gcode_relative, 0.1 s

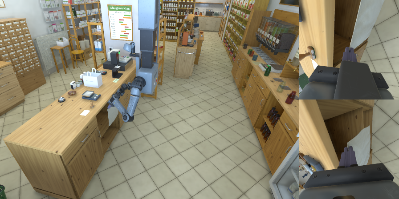R 442 -105 853, 56 0 -83, -83 -1 -56, 2. L 440 147 854, 56 0 -83, -83 -1 -56, 2. Base. Camera -434 1658 2050, 20 -82 -54, -97 -25 2

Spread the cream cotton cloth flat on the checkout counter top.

T1 G91 G1 X-0.2 Y0.4 Z5.3 A0.0 B0.0 C0.0 S0.2
T2 G91 G1 X-0.2 Y0.5 Z5.3 A0.0 B0.0 C0.0 S0.0
